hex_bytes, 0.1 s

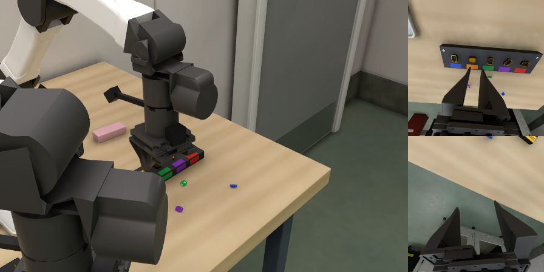R -169 428 289, -3 100 2, 9 -2 100, 75. L -90 502 687, 1 100 -4, 77 2 64, 23. Camera 1400, 1 54 84, 100 -2 0

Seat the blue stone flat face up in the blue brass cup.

80080080080080080000076B8C57FA8247188E6B18
